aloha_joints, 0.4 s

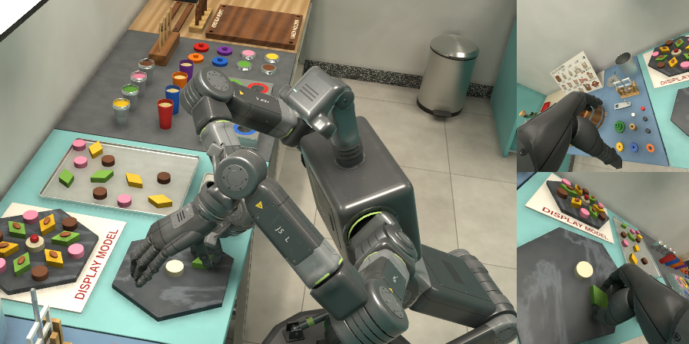R joints 138 -1 -106 109 -81 100 -24, 429 12 34, 0 0 -100, 61 -79 0, 16, tips 16 23 124, 15 65 125, 6 44 69, -9 41 61, -22 40 55. L joints 146 54 -84 92 91 -97 39, 546 289 300, 0 0 -100, -100 0 0, 96, tips 15 12 123, 21 -106 124, 4 -106 125, -13 -107 122, -28 -104 102. Torso joints 95. Base. Camera 687 1130 1139, -25 -76 -60, -96 26 7
[2.552, 0.935, -1.459, 1.614, 1.584, -1.694, 0.681, 1.00, 0.015, 0.012, 0.123, 0.021, -0.106, 0.124, 0.004, -0.106, 0.125, -0.013, -0.107, 0.122, -0.028, -0.104, 0.102, 2.404, -0.025, -1.850, 1.905, -1.422, 1.744, -0.426, 0.17, 0.016, 0.023, 0.124, 0.015, 0.065, 0.125, 0.006, 0.044, 0.069, -0.009, 0.041, 0.061, -0.022, 0.040, 0.055, 0.095, 0.000, 0.000, 0.000]

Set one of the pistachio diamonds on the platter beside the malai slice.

[2.552, 0.935, -1.459, 1.614, 1.584, -1.694, 0.681, 1.00, 0.015, 0.012, 0.123, 0.021, -0.106, 0.124, 0.004, -0.106, 0.125, -0.013, -0.107, 0.122, -0.028, -0.104, 0.102, 2.404, -0.020, -1.852, 1.911, -1.424, 1.742, -0.426, 0.02, 0.016, 0.027, 0.124, 0.016, 0.061, 0.125, 0.006, 0.044, 0.069, -0.010, 0.041, 0.061, -0.021, 0.041, 0.055, 0.095, 0.000, 0.000, 0.000]
